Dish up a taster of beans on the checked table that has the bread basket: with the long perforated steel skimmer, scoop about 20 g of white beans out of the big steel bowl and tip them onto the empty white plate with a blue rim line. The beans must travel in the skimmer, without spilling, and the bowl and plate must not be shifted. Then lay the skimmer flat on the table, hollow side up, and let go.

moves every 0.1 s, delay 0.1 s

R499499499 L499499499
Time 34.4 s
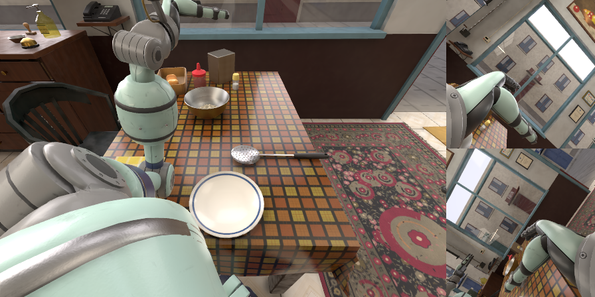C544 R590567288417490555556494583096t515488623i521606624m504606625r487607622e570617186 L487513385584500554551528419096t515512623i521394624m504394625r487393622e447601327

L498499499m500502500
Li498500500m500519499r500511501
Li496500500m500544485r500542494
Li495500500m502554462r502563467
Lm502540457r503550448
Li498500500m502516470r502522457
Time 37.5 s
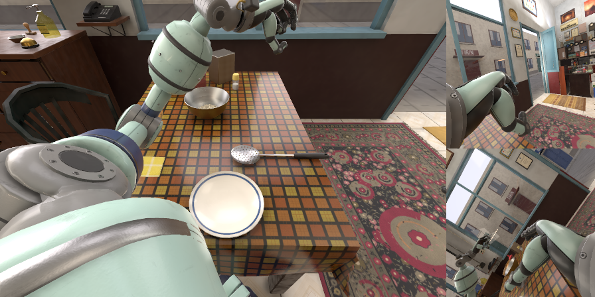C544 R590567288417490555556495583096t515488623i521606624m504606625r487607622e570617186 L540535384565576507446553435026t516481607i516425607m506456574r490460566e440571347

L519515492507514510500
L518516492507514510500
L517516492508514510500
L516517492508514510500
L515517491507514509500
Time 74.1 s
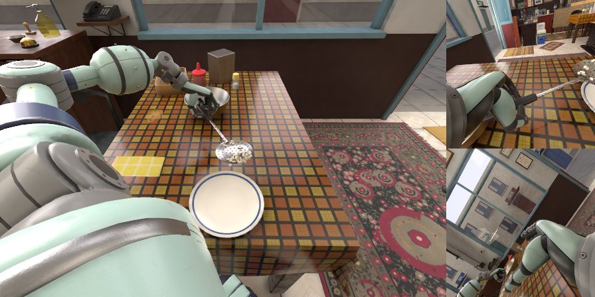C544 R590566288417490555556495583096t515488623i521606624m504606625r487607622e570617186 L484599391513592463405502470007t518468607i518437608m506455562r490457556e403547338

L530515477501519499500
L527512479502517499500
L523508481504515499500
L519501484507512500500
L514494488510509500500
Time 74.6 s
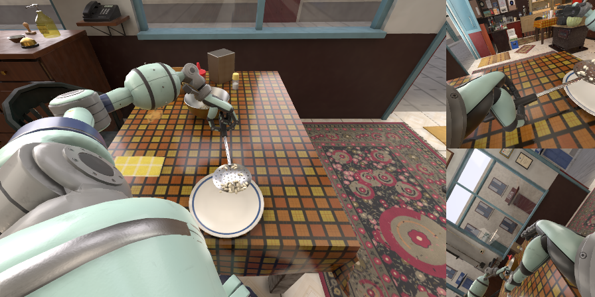C544 R590566288417490555556495583096t515488623i521606624m504606625r487607622e570617186 L497606382503593465400503497007t518468607i518437608m506455562r490457556e413560341

L509487492512506499500
L505481495514504499500
L501474496517502499500
L498470495518501499500
L497468492519500499500
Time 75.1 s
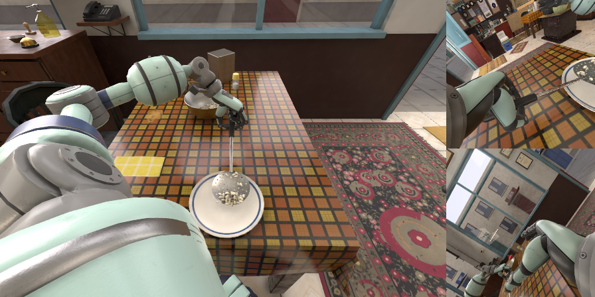C544 R590566288417490555556495583096t515488623i521606624m504606625r487607622e570617186 L501597380501600491400502507007t518468607i518437608m506455562r490457556e408552340

L497467490519500499500
L496467488519500499500
L496467485518500499500
L496467482518500499500
L496468480518500499500
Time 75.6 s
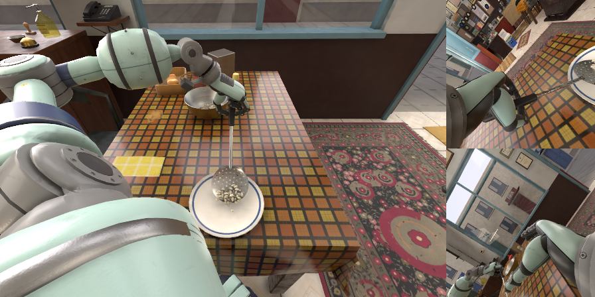C544 R590566288417490555556495583096t515488623i521606624m504606625r487607622e570617186 L501579375502597526400500507007t518468607i518437608m506455562r490457556e398533334

L496472480517500499500
L497475481516500499500
L497480483513500499500
L497484486510500499500
L497488491506501499500
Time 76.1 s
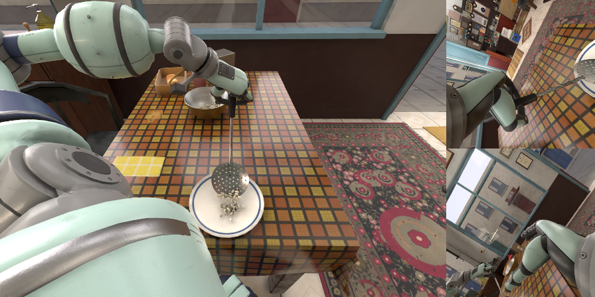C544 R590566288417490555556495583096t515488623i521606624m504606625r487607622e570617186 L501566367502585553400499507007t518468606i518437608m506455562r490457556e393522327

L497491496503501500500
L497494504499500501500
L497496512494500501500
L497497519490500500500
L497496523488500500500i502510495
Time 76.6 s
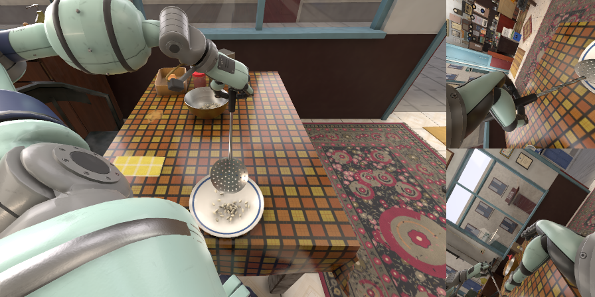C544 R590566288417490555556495583096t515488623i521606624m504606625r487607622e570617186 L501562369502586551400498507007t518468606i518437608m506455562r490457556e395525329

L497496524486500500500
L498497524486500501500e539563533
L499498521488500501500e541556529
L500497516490500500500e538542523
L499498510493500500500
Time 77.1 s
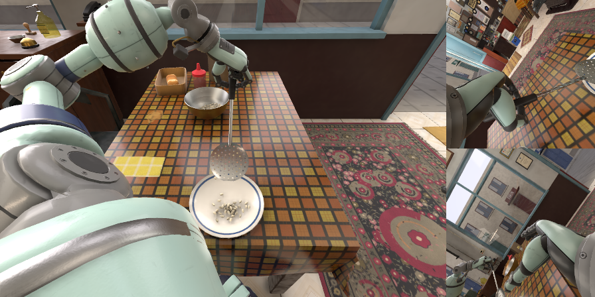C544 R590567288417490555556495583096t515488623i521606624m504606625r487607622e570617186 L501561381502596529400500507007t517468606i518437608m506455562r490457556e407545340

L498498506495500500500
hold
hold
hold
hold
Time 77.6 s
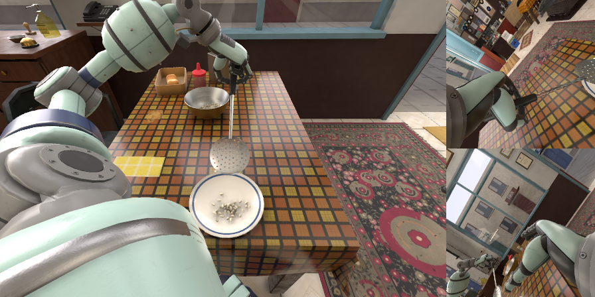C544 R590567288417490555556495583096t515488623i521606624m504606625r487607622e570617186 L501560384502597523400500508007t517468606i518437608m506455562r490457556e410547342

hold
L497500500
L496499500
L496499500
hold
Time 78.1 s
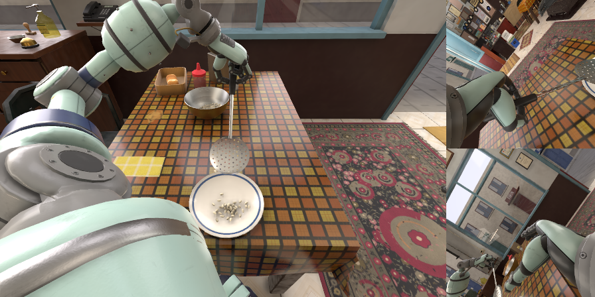C544 R590567288417490555556495583096t515488623i521606624m504606625r487607622e570617186 L501560384502597523400500508007t517468606i518437608m506455562r490457556e410547342

L497500499
hold
L498500499500499500500
L501503499499499500500
L506508500497498499500
L513515502495497499500
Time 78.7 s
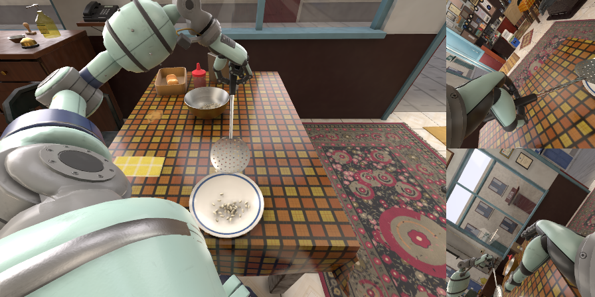C544 R590567288417490555556495583096t515488623i521606624m504606625r487607622e570617186 L503563385502598521400501505007t517468606i518437608m506455562r490457556e411549343

L519521503493496498500
L525527504491495498500
L530532505490495498500
L533534506489494497500
L534535506489494497500
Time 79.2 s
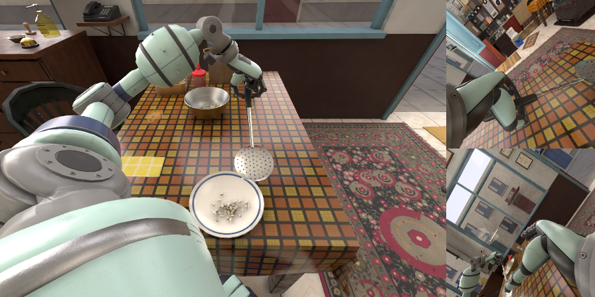C544 R590567288417490555556495583096t515488623i521606624m504606625r487607622e570617186 L517578387504600505400504497007t517468606i518437608m506455562r490457556e425560347

L533536506489493497500
L533535505489493497500
L532535506489494497500
L531534505490495497500
L525533504491495498500
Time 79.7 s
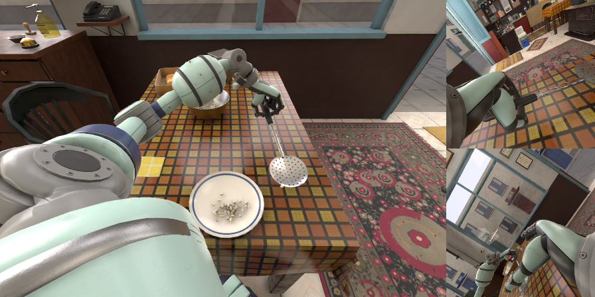C544 R590567288417490555556495583096t515488623i521606624m504606625r487607622e570617186 L536597390509598485401507485007t517468606i518437608m506455562r490457556e443572348

L519531503493496498500
L511529502495497498500
L505528501496498499500
L501526500497499499500
L500524499498499499500
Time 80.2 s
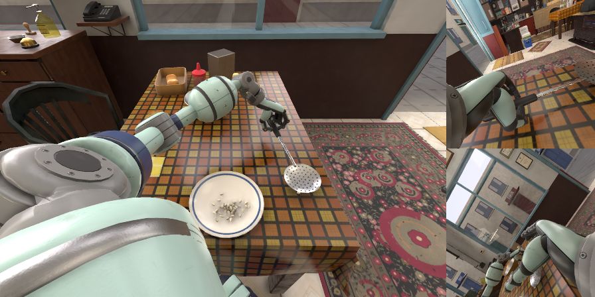C544 R590567288417490555556495583096t515488623i521606624m504606625r487607622e570617186 L542613391512596475402507480007t517468606i518437608m506455562r490457556e451578345

L499520499
L498517499499499499500
L498511499499500499500
L498507499499500500500
L499502499
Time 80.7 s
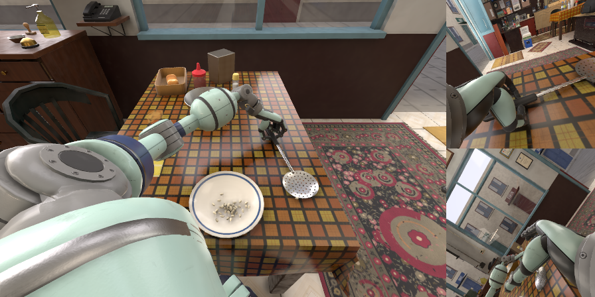C544 R590567288417490555556495583096t515488623i521606624m504606625r487607622e570617186 L542622391513596473403507479007t517468606i518437608m506455562r490457556e452581344

hold
hold
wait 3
L499498498
hold
hold
